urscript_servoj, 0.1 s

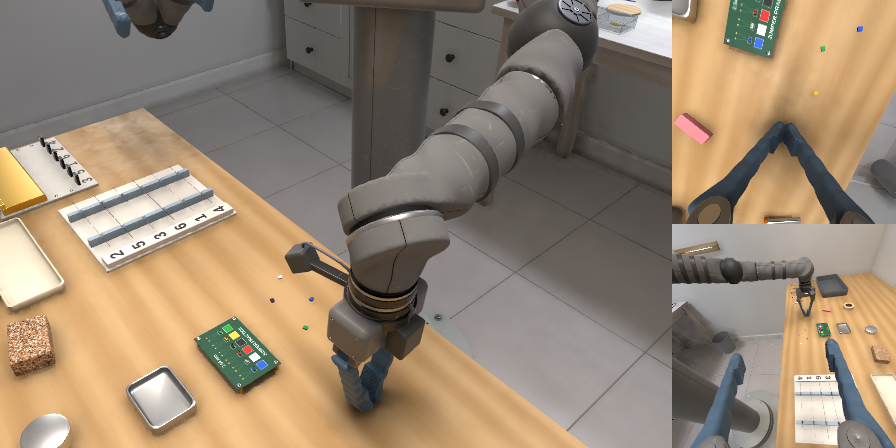R joints -18 39 50 143 -103 104 -62, 318 -278 299, 44 77 -45, 87 -50 -1, 124. L joints 70 3 -71 34 100 -99 118, 676 76 13, -5 -9 -99, -86 50 0, 0. Camera 1092 142 568, -78 -18 -61, -22 98 -1
servoj([-0.3183, 0.6808, 0.8663, 2.4897, -1.7932, 1.8228, -1.0892]) # right
rq_move(0) # right
servoj([1.2142, 0.0544, -1.2368, 0.5884, 1.7526, -1.7340, 2.0677]) # left
rq_move(255) # left

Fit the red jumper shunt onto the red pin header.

servoj([-0.3072, 0.6779, 0.8108, 2.4908, -1.8218, 1.7909, -1.0776]) # right
rq_move(49) # right
servoj([1.2160, 0.0641, -1.2350, 0.6083, 1.7585, -1.7467, 2.0839]) # left
